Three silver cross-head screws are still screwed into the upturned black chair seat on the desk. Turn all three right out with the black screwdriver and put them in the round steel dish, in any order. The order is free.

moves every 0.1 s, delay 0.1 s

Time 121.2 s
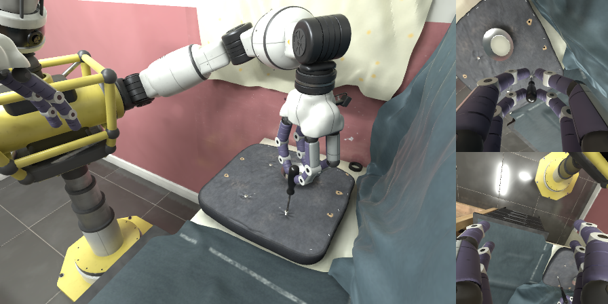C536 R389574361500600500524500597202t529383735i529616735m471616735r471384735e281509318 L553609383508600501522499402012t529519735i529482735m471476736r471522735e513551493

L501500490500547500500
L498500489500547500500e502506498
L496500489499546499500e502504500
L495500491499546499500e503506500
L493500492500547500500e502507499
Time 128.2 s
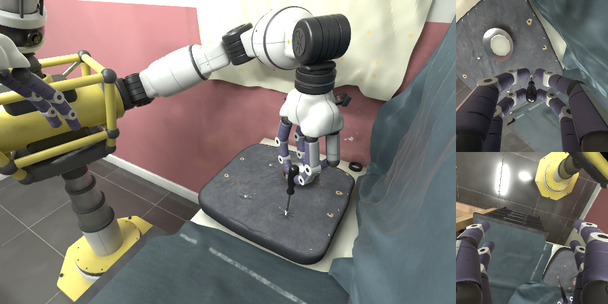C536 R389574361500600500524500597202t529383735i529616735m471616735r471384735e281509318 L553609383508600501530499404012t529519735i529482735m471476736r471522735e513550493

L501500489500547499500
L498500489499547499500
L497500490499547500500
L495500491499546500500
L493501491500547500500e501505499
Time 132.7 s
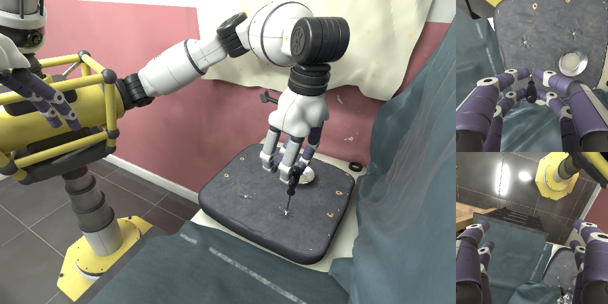C536 R389574361500600500524500597202t529383735i529616735m471616735r471384735e281509318 L541609385495600506560498580012t529519735i529482735m471476735r471522735e509543492

L497504492501459501500
L499504494500468501500
L500504496500482501500
hold
hold
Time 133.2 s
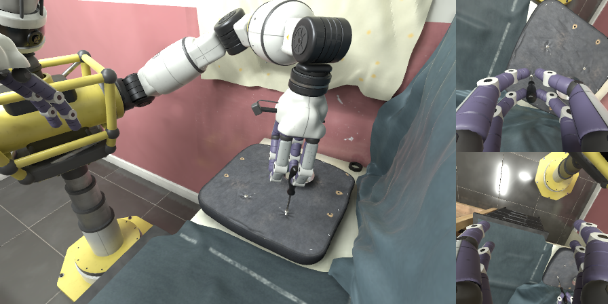C536 R389574361500600500524500597202t529383735i529616735m471616735r471384735e281509318 L539609382493600502508499600012t529519735i529482735m471476736r471522735e507540490

hold
L501501504500511501500
L502499506500524500500
L504499508500536500500e502503500
L504499509501544500500
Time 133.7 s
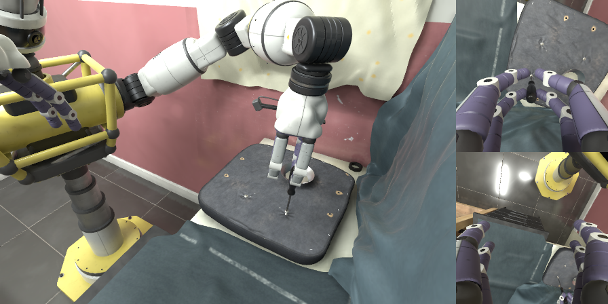C536 R390574361500600500524500597202t529383735i529616735m471616735r471384735e281509318 L540609384493600504540499592012t529519735i529482735m471476736r471522735e508541491

L506499509501548500500
L508500508501547500500
L509500507501548500500
L509501504500548499500e503504501
L510500502500546499500e502503502
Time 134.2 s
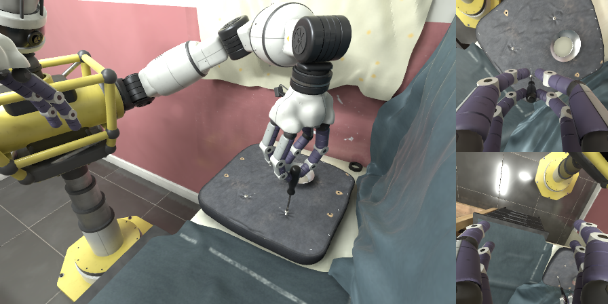C536 R390574361500600500524500597202t529383735i529616735m471616735r471384735e281509318 L544609388498600508595499532012t529519735i529482735m471476736r471522735e510545492

L510500501501546499500e502504502
L511500499501547499500
L510501497500547499500
L509500495500546499500
L508500494500545499500
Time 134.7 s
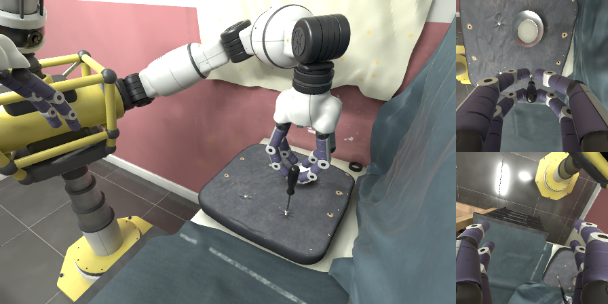C536 R390574361500600500524500597202t529383735i529616735m471616735r471384735e281509318 L550609387505600506585499447012t529519735i529482735m471476736r471522735e512548493

L507500492500547499500e503505501
L506501491500546499500e502504501
L504499490499546500500e503505501
L502500490499546500500e503505501
L501500490499546499500e504507500
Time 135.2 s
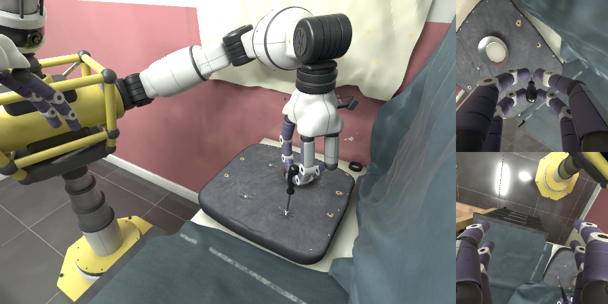C536 R390574361500600500524500597202t529383735i529616735m471616735r471384735e281509318 L553609382508600499502499400012t529519735i529482735m471476736r471522735e514552492

L498500490500546499500e503508500
L496500490500546499500e503507499
L494500490499547500500e503507498
L493500491499547500500
L493501494500545500500
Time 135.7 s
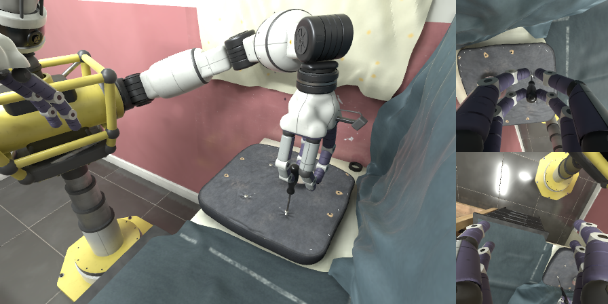C536 R389574361500600500524500597202t529383735i529616735m471616735r471384735e281509318 L551609376505600493429499429012t529519735i529482735m471476736r471522735e515555491

L491500495500547500500
L490500496500547500500
L490500498500547500500e501505496
L489500500500548500500e500502497
L489500502500548500500
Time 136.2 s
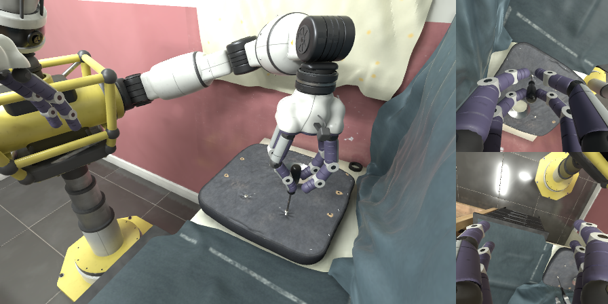C536 R389574361500600500524500597202t529383735i529616735m471616735r471384735e281509318 L545609374497600492402499521012t529519735i529482735m471476736r471522735e516560490

L490500504501548500500
L492501506501543500500
L493502505501536500500
L497503503
L501504498501492501500
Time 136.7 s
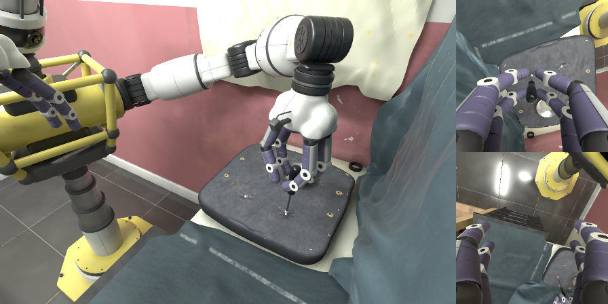C536 R389574361500600500524500597202t529383735i529616735m471616735r471384735e281509318 L541609377493600496438499579012t529519735i529482735m471476736r471522735e517562489

L505504496500471501500
L509504495500457501500e499495504
L511504495500451500500e498492505
L511504496500450500500
L512504498499449500500
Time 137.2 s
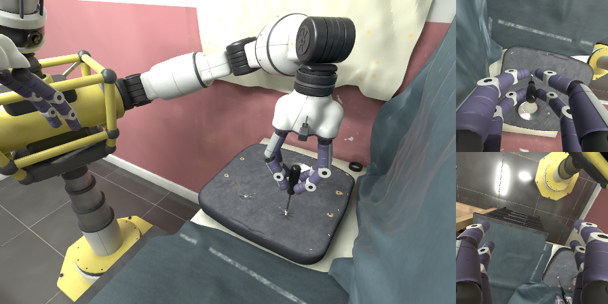C536 R389574361500600500524500597202t529383735i529616735m471616735r471384735e281509318 L545609374498600493401499517012t529519735i529482735m471476736r471522735e516559488

L512504502499450500500
L511504504499451500500
L510504504499452499500e499493509
L510504506499451499500e499493509
L509504508499452499500e499494508
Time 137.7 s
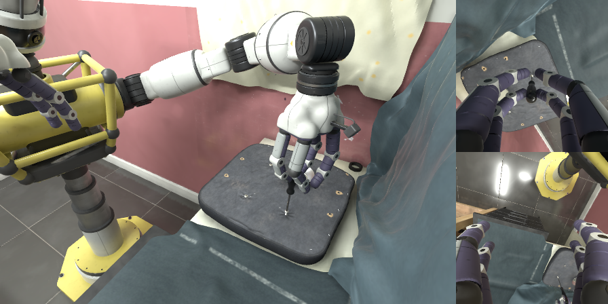C536 R389574361500600500524500597202t529383735i529616735m471616735r471384735e281509317 L550609376504600494421499439012t529519735i529482735m471476736r471522735e515557490

Re498498503 L508504509499452500500e499494508
L506504510499452499500
L503504511500452499500
L501504511500451499500
L500504510500451499500
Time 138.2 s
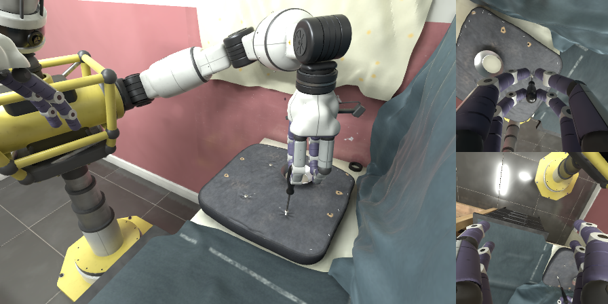C536 R389574361500600500524500597202t529383735i529616735m471616735r471384735e281509318 L553609382508600499508498400012t529519735i529482735m471476735r471522735e514553493

L498504510500453500500e497491500
L496504510501452500500
L494504509501452499500
L492504507501451499500
L492504506501452500500
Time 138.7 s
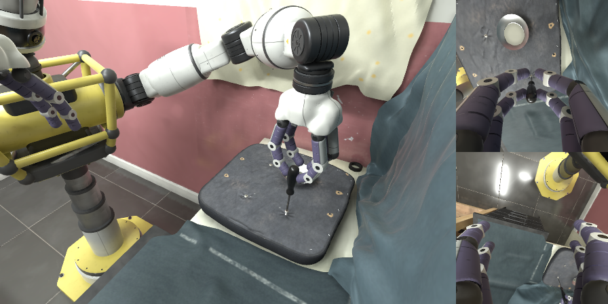C536 R389574361500600500524500597202t529383735i529616735m471616735r471384735e281508318 L550609387506600505583498444012t529519735i529482735m471476735r471522735e512549493

L492504504501453500500e495492497
L491504503501452500500
L490504501501452500500
L490504498501452500500
L491504496501452500500
